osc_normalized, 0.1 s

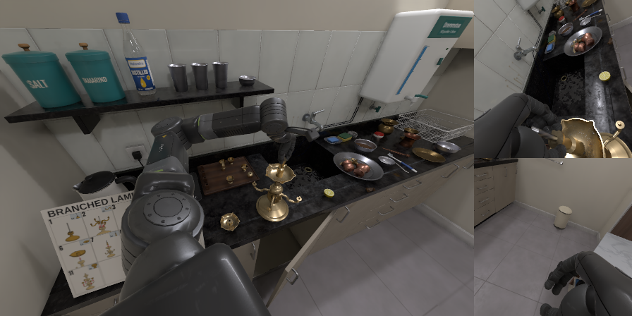R 95 -732 221, 9 32 -94, 96 -27 0, 19, tips 15 30 124, 23 64 125, 7 64 125, -10 40 66, -22 39 59. L 427 365 303, 0 0 -100, -95 -31 0, 17, tips 17 -31 124, 24 -62 125, 6 -63 125, -10 -40 64, -21 -39 58. Base. Head 57 38. Camera 35 72 664, 43 66 -62, 84 -54 0

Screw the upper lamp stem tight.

[0.002, -0.001, -0.001, 0.000, 0.000, 0.000, 0.60, 0.000, 0.000, 0.000, 0.000, 0.000, 0.000, 0.000, 0.000, 0.000, 0.000, 0.000, 0.000, 0.000, 0.000, 0.000, -0.002, -0.001, 0.004, -0.006, -0.011, -0.255, 0.98, 0.000, 0.000, 0.000, -0.001, 0.006, 0.000, 0.000, 0.007, -0.001, 0.000, 0.000, -0.010, 0.005, 0.000, -0.007, 0.000, 0.000, 0.000, 0.000, 0.000]
